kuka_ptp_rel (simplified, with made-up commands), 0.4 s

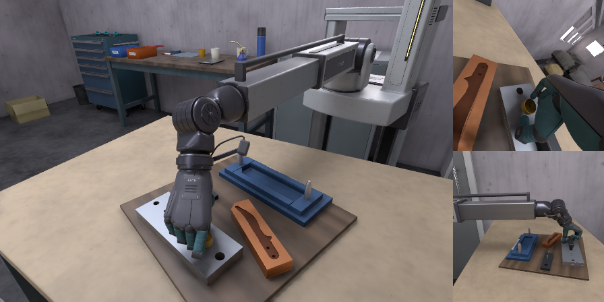R joints -8 89 321 22 -62 -40, 907 194 34, -3 -2 -100, 73 68 -4, 19, tips 17 20 105, 17 74 105, 7 34 78, -8 29 70, -18 32 61. Torso joints 687. Base. Camera 1094 479 407, -58 -66 -48, -74 67 -3

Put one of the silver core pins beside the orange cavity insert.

PTP_REL {A1 0.07, A2 1.63, A3 -4.0, A4 -1.04, A5 -1.25, A6 1.67}
GRIP(19.2)
SET_thumb({thumb_x 0.4, thumb_y 1.1, thumb_z -0.3})
SET_middle({middle_x -1.0, middle_y 1.6, middle_z 4.9})
SET_ring({ring_x -0.9, ring_y 1.7, ring_z 6.5})
SET_little({little_x -0.3, little_y 0.7, little_z 2.1})
